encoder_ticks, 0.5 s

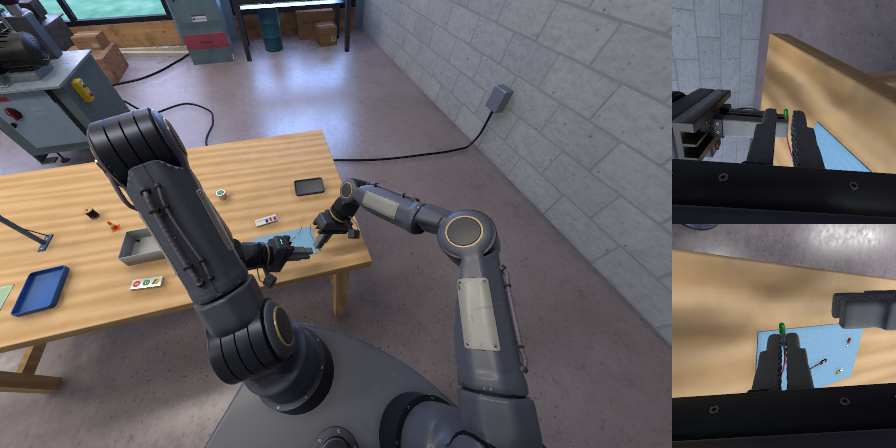R joints -24 86 37 54 -23 66 0, 394 266 861, -43 35 -83, -67 50 55, 4. L joints 42 30 -18 136 83 56 -91, 336 274 887, 64 -56 -53, -40 34 -85, 13. Torso joints 529. Camera 39 34 1534, 54 26 -80, 43 -90 0
1778,3023,2467,2665,1787,2797,2046,4,2529,2384,1847,3593,2991,2682,1014,13,529

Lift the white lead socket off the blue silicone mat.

1807,3031,2489,2668,1821,2794,2052,0,2506,2431,1878,3580,3063,2662,981,13,529
